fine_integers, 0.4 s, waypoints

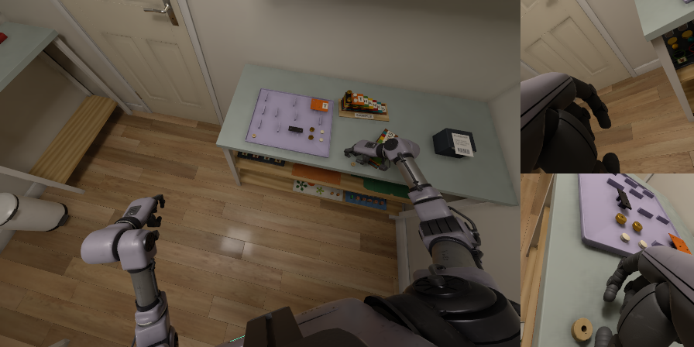R 438 -560 15, 0 0 -100, 87 50 0, 16, tips 15 25 108, 23 67 110, 5 43 74, -11 40 66, -27 37 59. L 409 299 147, 0 0 -100, -99 15 0, 15, tips 15 -25 109, 23 -67 109, 5 -43 74, -11 -40 66, -27 -38 59. Base. Head -17 69. Camera 213 -16 784, 34 -11 -93, -29 -96 0
43837,-56042,1498,-15703,-27205,21,1561,1520,2476,10798,2276,6745,10957,500,4328,7432,-1129,3981,6559,-2699,3734,5929,40950,29884,14651,20445,-23830,-27,1510,1516,-2522,10858,2275,-6730,10929,500,-4334,7395,-1131,-4007,6582,-2706,-3766,5918,0,0,0,-2988,12014

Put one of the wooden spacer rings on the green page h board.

42344,-55939,3028,-13907,-28177,38,1595,1527,2474,10798,2307,6817,10956,500,4330,7443,-1164,3978,6570,-2656,3742,5936,40961,29870,14653,20447,-23831,-26,1520,1508,-2528,10865,2328,-6730,10927,500,-4335,7405,-1135,-4001,6556,-2727,-3740,5906,1,-2,0,-2963,12008
